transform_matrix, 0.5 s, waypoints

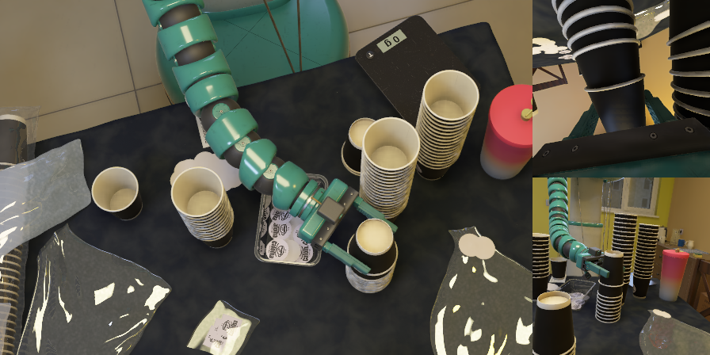R 847 136 167, 70 70 -14, -71 71 0, 73. Camera 1209 -1 1596, -34 -1 -94, 18 98 -8
matrix: -0.102 -0.707 0.700 0.847 -0.101 0.707 0.699 0.136 -0.990 0.001 -0.144 0.167; gripper: 0.073

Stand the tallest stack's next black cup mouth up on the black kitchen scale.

matrix: -0.102 -0.707 0.700 0.847 -0.098 0.708 0.700 0.135 -0.990 0.003 -0.141 0.176; gripper: 0.070
